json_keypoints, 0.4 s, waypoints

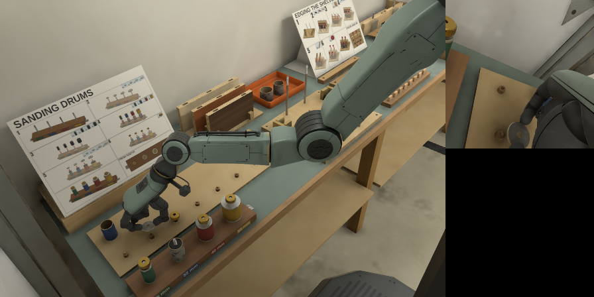R 533 502 34, 1 3 -100, 43 90 3, 16, tips 22 32 129, 23 80 130, 8 53 78, -13 51 69. Base. Camera -126 736 815, 60 -49 -63, -68 -72 -9
{"arm": {"points": [531.1, 498.9, 153.9, 524.9, 485.8, 33.5, 540.2, 518.0, 34.5], "thumb": [22.3, 31.6, 128.9], "index": [23.0, 79.8, 130.4], "middle": [8.1, 52.8, 77.8], "ring": [-13.4, 50.8, 69.1]}, "base": [0.0, 0.0, 0.000]}

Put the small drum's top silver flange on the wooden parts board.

{"arm": {"points": [515.6, 505.9, 146.7, 510.3, 494.8, 26.3, 523.8, 523.2, 27.1], "thumb": [22.1, 33.4, 127.3], "index": [23.0, 76.1, 129.1], "middle": [8.1, 52.7, 78.5], "ring": [-13.3, 50.0, 69.5]}}
